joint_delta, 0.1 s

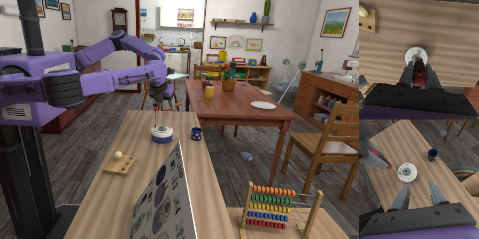R joints 100 28 86 86 88 68 -33, 580 22 1013, 19 53 -82, 94 -34 0, 50. L joints 125 37 58 97 89 93 -161, 514 163 995, 0 0 -100, 6 100 0, 31. Torso joints 715. Base. Camera 643 -925 1328, 0 93 -37, 100 2 5

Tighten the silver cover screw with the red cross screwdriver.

R500501500502500500501500 L503500503500500506759490 B500500500
